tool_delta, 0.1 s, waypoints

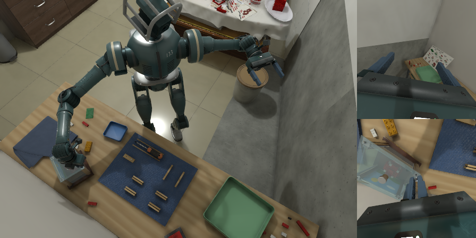R -503 1140 352, 0 100 -1, 99 0 -11, 8. L 414 785 639, 38 13 -91, -92 -1 -39, 110. Base. Camera 1308, 1 88 48, 100 -1 0

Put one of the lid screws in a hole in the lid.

R499501512500500500492 L499500500 B500500500
